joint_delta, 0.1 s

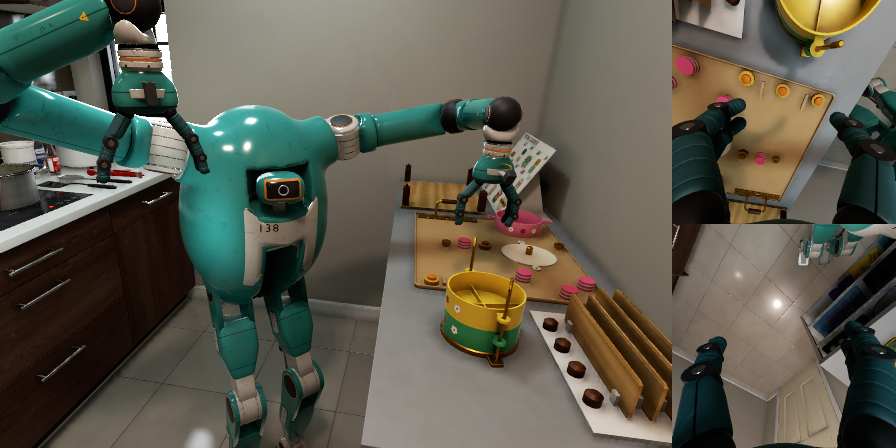R joints 109 95 -56 119 129 -113 -31, 288 -301 357, 0 0 -100, 0 100 0, 126, tips 0 -75 146, 12 74 147, -12 74 147. L joints 83 86 -60 102 -78 96 -84, 436 366 197, 0 0 -100, -50 -86 0, 95, tips 0 61 146, 12 -50 147, -12 -51 146. Torso joints 481. Base. Camera 984 -420 519, -77 52 -36, 55 83 3

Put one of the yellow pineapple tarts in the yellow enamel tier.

R500500500499499499500500 L445519491530482447443482t500491499i500512500m500512500 B500500500
